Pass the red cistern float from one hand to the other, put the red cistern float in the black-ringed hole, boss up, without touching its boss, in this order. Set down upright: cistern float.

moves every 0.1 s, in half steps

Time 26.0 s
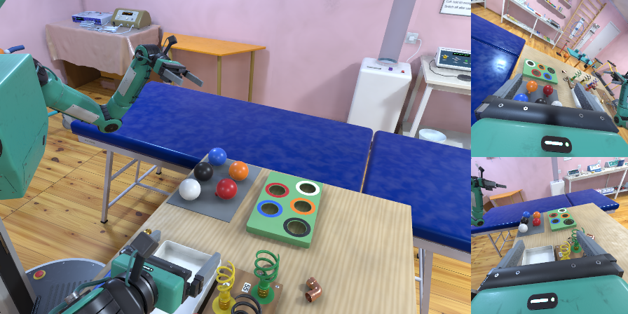C533 R485618356538530587592500460110e397665319 L470606528578525443452467419110e373667575

R497498501 L497498501
R497492501 L497494501
R497482501e502482501 L497482501e501484498
R497466501e502466501 L497466501e499468497
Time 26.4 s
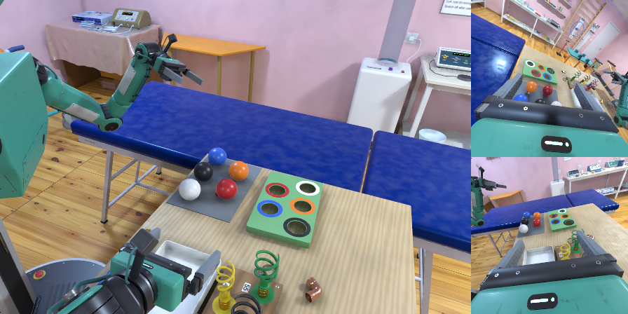C533 R485616356538530587592500460110e397664319 L470604528578526443452467419110e374666575

R497452501e503454499 L497452501e502456501
R496444502e505450496 L497444501e508450502
R499444502e505450496 L497446501e506450501
R497450501e503454499 L497452501e503454499
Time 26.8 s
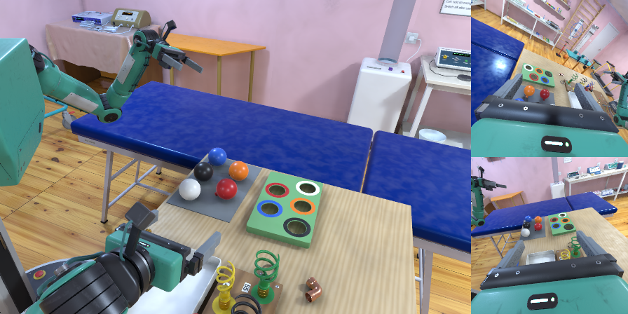C533 R485605356538530587592500460110e398654318 L470593528578526443452467419110e375655575

R497458501e502458501 L496458502e498460499
R497458501e502460501 L496458502e499460497
R497458501e502458501 L497458501e501460498
R497456501e502458501 L497458501e501458498
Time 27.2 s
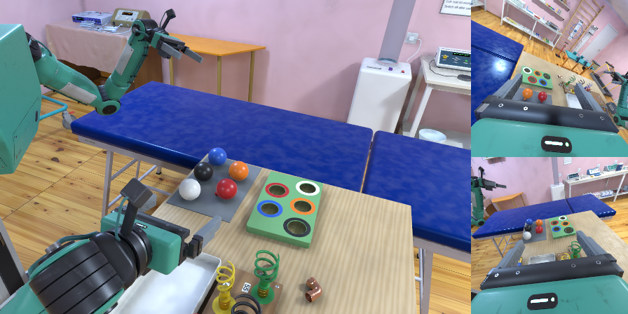C533 R485596356538530587592500460110e398645318 L470584528578526443452467419110e374647575

R497462501e499460502 L497464501e497462498
R497474501e497472505 L497476501e493472496
hold
R498498503
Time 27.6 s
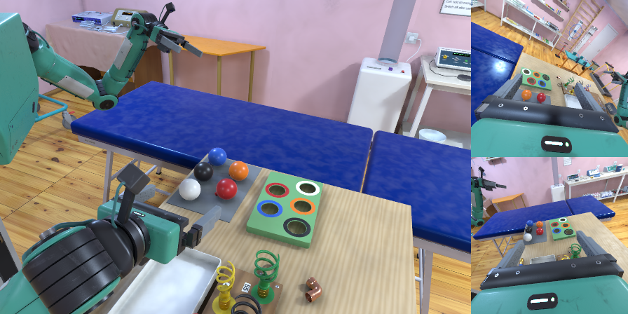C533 R485592356538530587592500460110e397639319 L470580528578526443452467419110e373641575

L499498502
hold
hold
R496496500 L500508493504502500500
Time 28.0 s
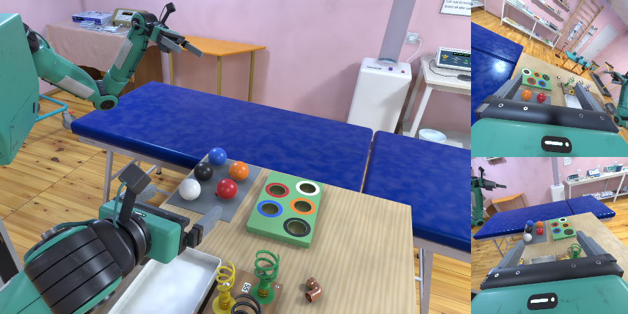C533 R485592356538530587592500460110e397639319 L470580528578526443452467419110e373641575

L506524483511506502500
L514550464519512504500
L521572450523514504500
L526582441525516505500
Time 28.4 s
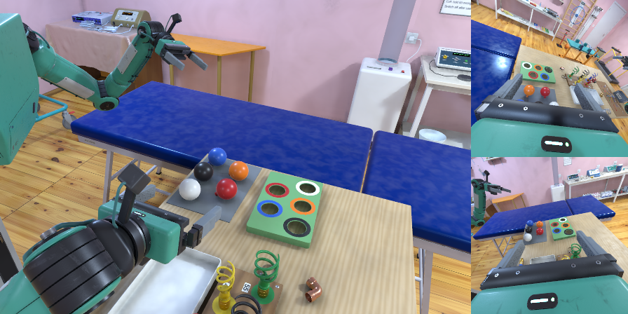C533 R485592356538530587592500460110e397639319 L474593519572536441446477419110e375641574

L525584438525516505500
L525584438523514504500e521512473
L525586438521512503500e522516467
L525586438520512505500e524512468
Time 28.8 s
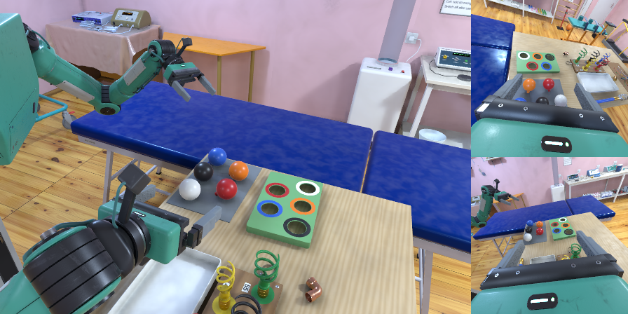C533 R485592356538530587592500460110e397639319 L481611506565548441438489422110e379643569

L524584440520512505480e526510469
L526584441520512505500e528508468
L525584443521512503500e530508466
L525584443521512503500e531506465
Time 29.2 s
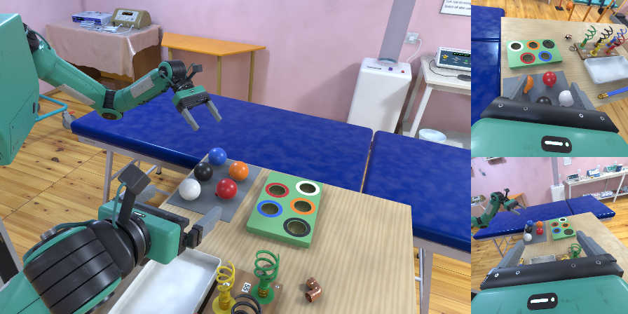C533 R485592356538530587592500460110e397639319 L487630493558560444431498427090e384645562

L525586443523512504500e533504461
L526586445523514504500e535502461
L524586449523514504500e535500461
L522584455523514504500e534496462
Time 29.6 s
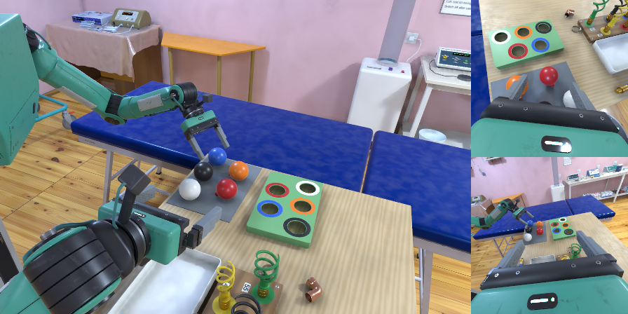C533 R485592356538530587592500460110e397639319 L493649481550571450424507435090e391646554

L519574465523514504500e532494466
L512554477514508504500
L507532488506504501500
L502514497
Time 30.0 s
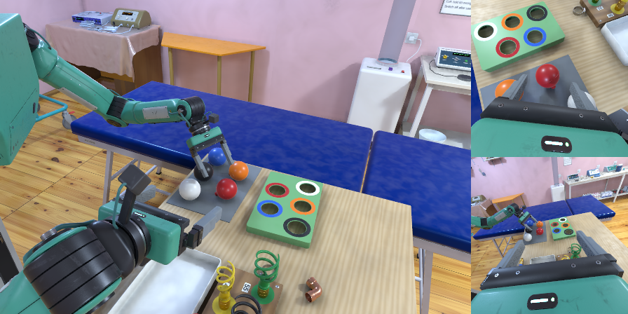C533 R485592356538530587592500460110e397639319 L496660476545576454420511440090e395646549

hold
hold
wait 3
L496496502
L495496504
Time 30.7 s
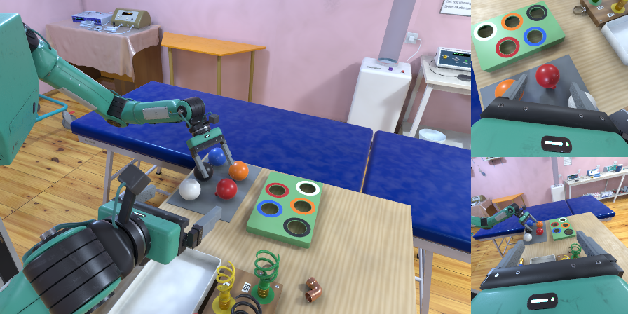C533 R485592356538530587592500460110e397639319 L496660476545576454420511440090e395646548

hold
hold
hold
L502508497
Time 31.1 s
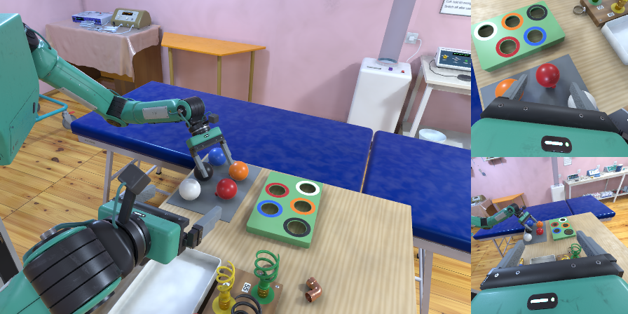C533 R485592356538530587592500460110e397639319 L496660477545576454421511440090e395646549

L510520492
L515538486
L520548482500498500500
L521550480
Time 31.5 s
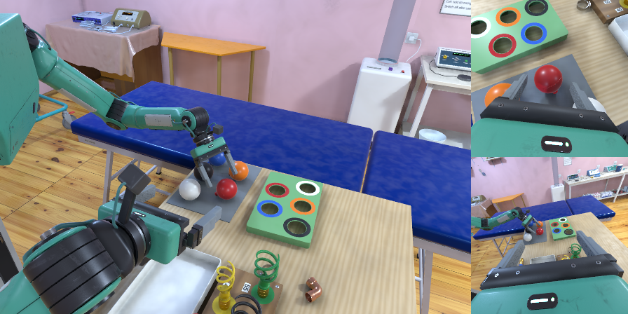C533 R485592356538530587592500460110e397639319 L500669473545577454421511440090e396647545

L519544484
L514534488
L508526491
L504516493
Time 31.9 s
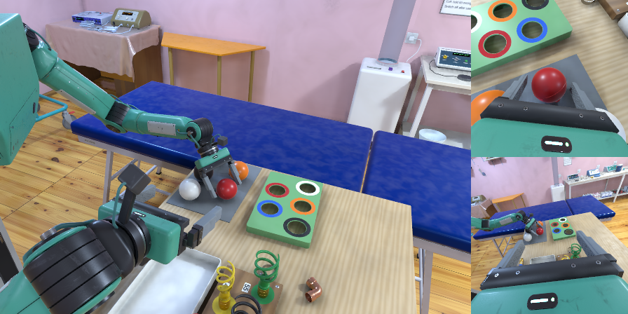C533 R485592356538530587592500460110e397639319 L503676470545577454421511440090e398648541

L502510497
L501504498
hold
hold
L498498503500500500460
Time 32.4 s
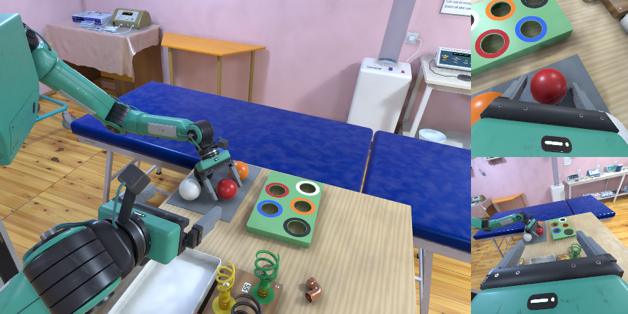C533 R485592356538530587592500460110e397639319 L504677470545576454421511440090e398648540

L498498503500500500460
L497498501500500500460
L497496501
hold
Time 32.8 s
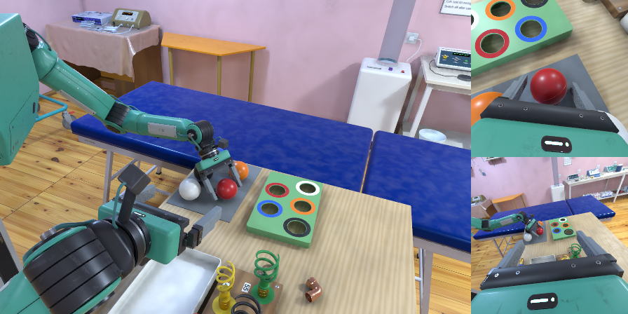C533 R485592356538530587592500460110e397639319 L504677470545577454421511440082e398648540

hold
L497498501500500500460
L497498501500500500490
L499498502501500498490
L499498502501500498490
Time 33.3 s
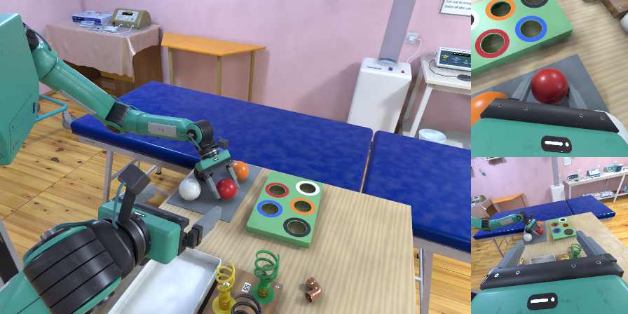C533 R485592356538530587592500460110e397639319 L504677470545577455421511440068e398648540

L497498501500500500500
hold
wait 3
R500502512501502503500 L499482502
R505506526501504505500 L499464502497500501500
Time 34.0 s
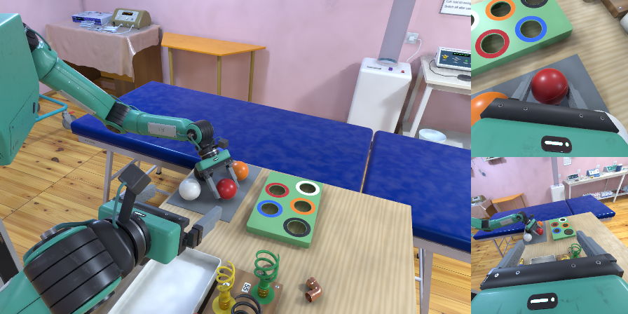C533 R485592357539530587591501459110e397639319 L504676470545577455421511440068e398648540

R509512547501504510500 L503436502493498503500
R511516563503506514500 L509418501490494505500e525480494
R513520571503506514500 L517410499482490510500e529480487
R515522572503506514500 L523414497476488513500e531480484
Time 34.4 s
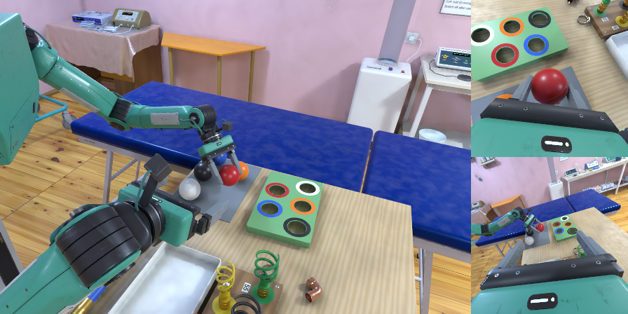C533 R488596369539532586589510456110e398641321 L506660470544575450423503436068e402644540

R517520573503506511500 L524426498473486514500
R517520573503506511500 L525436497473486514500
R514520574503506511500 L525446497472486516500
R514520574503506511500 L527450498472484516500
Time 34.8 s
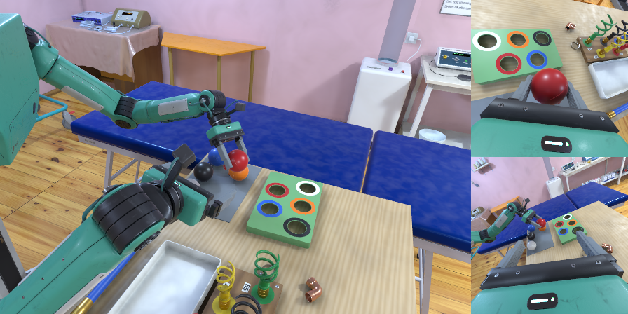C533 R492601384540534585586518452110e401643325 L512647469542568440431481430068e408640536

R514520574503506511500e524512531 L527458498473484514500
R514520574503506511500e526514534 L524464498471486513500
R514520574504504509500e526512534 L520470498471486513500
R515520572502504508480e526510534 L516478500473484514500
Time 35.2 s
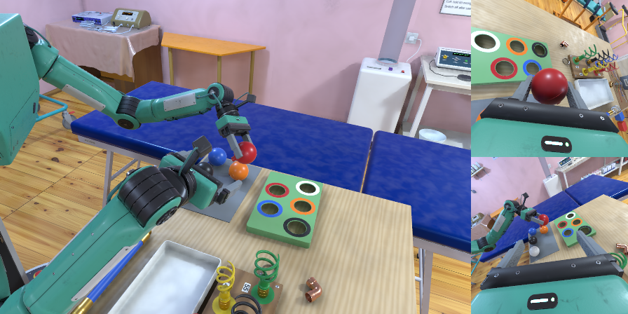C533 R496606400540536584582526450110e406646331 L518639468542560431442459430068e411639532

R517520573501506510500e528510538 L513484498473484514500
R514522574503506511500 L507488500474484517500
R515522572503504511500 L502492501475480527500
R515520572501504510500 L497496501475472538500
